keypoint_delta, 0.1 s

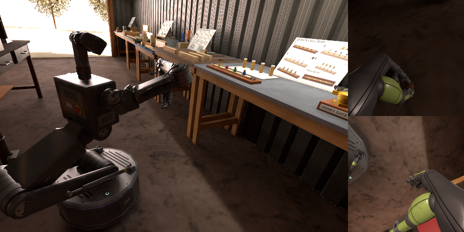R -73 405 987, -34 47 -81, 53 81 25, 96, tips 15 -12 123, 21 106 124, 4 106 125, -13 107 122, -28 104 102. L -804 1108 1146, -22 94 26, 74 -1 68, 0, tips 15 -34 124, 16 -55 126, 6 -44 70, -10 -41 62, -21 -40 56. Base. Camera 1132, 2 45 89, 100 -5 0

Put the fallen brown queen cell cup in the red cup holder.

R500500500500500500500500500 L500486500496501496503501502t500496499i500504499m500500499r500500499l500500499 B500500500
